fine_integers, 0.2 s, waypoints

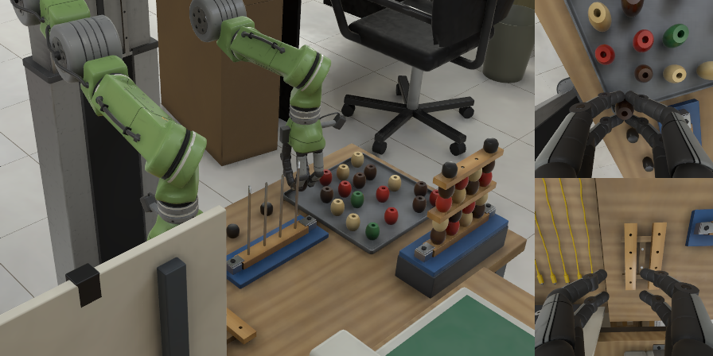R 554 -271 127, 0 0 -100, -1 100 0, 46, tips 18 -31 146, 18 31 147, -18 31 147, -18 -31 147. L 381 163 48, 0 0 -100, 94 -33 0, 0, tips 19 9 146, 18 -7 146, -18 -7 145, -18 9 146. Base. Camera 1361 -853 1019, -60 57 -57, 67 74 3
55428,-27128,12733,164,-31409,-68,4557,1842,-3073,14630,1842,3085,14654,-1842,3084,14654,-1842,-3072,14653,38089,16339,4796,25613,18160,19,0,1854,856,14600,1842,-696,14569,-1842,-684,14538,-1842,867,14562,0,0,0

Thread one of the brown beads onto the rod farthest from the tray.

55422,-27133,12729,164,-31410,-64,4559,1842,-3053,14627,1842,3136,14722,-1842,3136,14722,-1842,-3112,14721,38753,14750,8849,25379,18498,9,0,1843,741,14558,1842,-525,14511,-1842,-491,14461,-1842,720,14537,3,-2,-1
